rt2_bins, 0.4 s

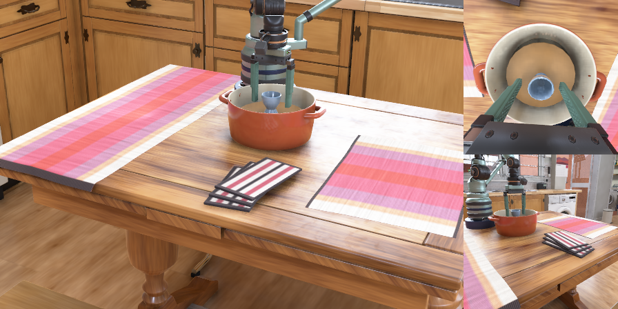R 241 -72 857, 0 0 -100, -72 -70 0, 80. Camera 1793 -658 1458, -87 27 -41, 30 96 0

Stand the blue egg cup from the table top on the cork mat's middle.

0 130 127 184 121 109 128 0
